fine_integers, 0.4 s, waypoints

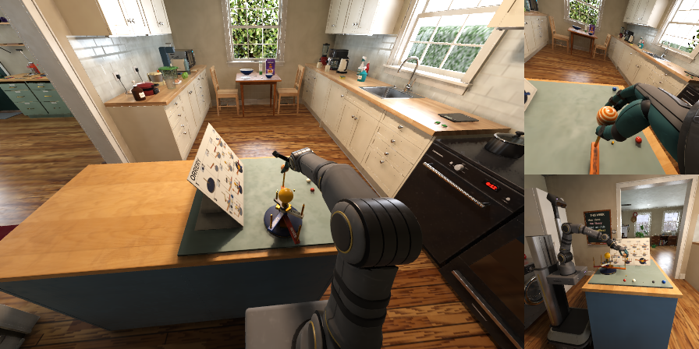R 608 2 1029, 35 34 -87, 80 -59 9, 32, tips 12 16 104, 20 60 105, 5 60 105. Base. Head -5 39. Camera 25 151 1479, 77 -7 -63, -9 -100 0
60836,170,102850,-25776,-13353,-7301,3154,1207,1602,10444,2015,6034,10543,488,5998,10517,0,0,0,-858,6872

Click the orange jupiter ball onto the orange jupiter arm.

60766,146,103846,-26463,-13526,-5476,3956,1203,1285,10446,2021,6517,10544,491,6488,10520,-5,1,1,-842,6870
